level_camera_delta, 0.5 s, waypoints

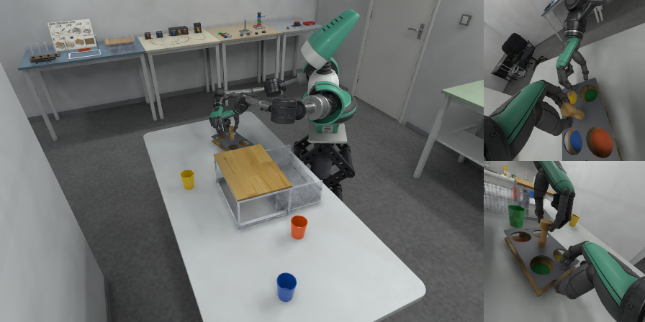R -124 882 1508, 23 90 -37, -35 -28 -90, 41, tips 15 19 124, 24 74 125, 7 76 126, -10 41 66, -22 39 59. L -71 817 1413, 0 100 0, 83 0 -55, 23, tips 15 -27 124, 24 -67 126, 6 -63 125, -10 -40 58, -21 -40 52. Base. Camera 930, -1 59 81, 100 2 0

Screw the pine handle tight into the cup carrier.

R500507501502500499501t500500500i500501501m499500500r500500500l501500500 L499499500501591499485t501484495i498513496m500508497r500497498l500498498 B500500500
